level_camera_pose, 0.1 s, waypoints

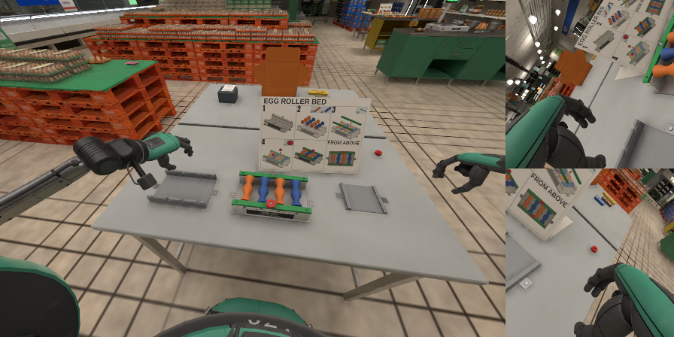R 597 405 330, 0 100 -1, -3 1 100, 46, tips 15 16 124, 24 78 125, 6 77 125, -10 40 66, -21 39 60. L -236 369 399, -2 91 42, -61 32 -72, 49, tips 15 -15 124, 24 -78 125, 6 -79 125, -10 -41 66, -21 -39 60. Base. Camera 541, 0 72 70, 100 1 0
R649601332500600499497501600046t500500500i500500500m500500500r500500500l500500500 L441592350498591542439532428049t500500500i500500500m500500500r500500500l500500500 B500500500

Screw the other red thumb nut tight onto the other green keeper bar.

R649602332500600499497501600045r500500499 L442592350498591542439532428049i500501500m500501501l500500499 B502463542
